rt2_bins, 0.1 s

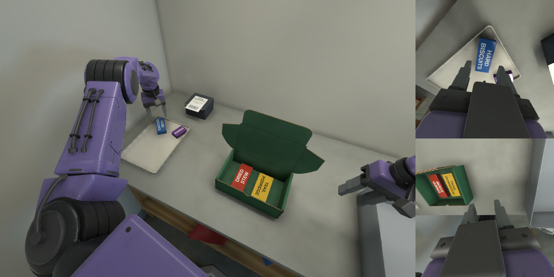R 503 -161 200, -3 25 -97, 10 -96 -26, 42. L 523 609 89, 0 0 -100, 78 -63 0, 58. Base. Head 34 49. Camera 115 43 663, 55 37 -75, 56 -83 0

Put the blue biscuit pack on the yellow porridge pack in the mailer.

0 128 128 128 128 128 128 140 128 128 118 128 128 128 97 128 128 128 128 128
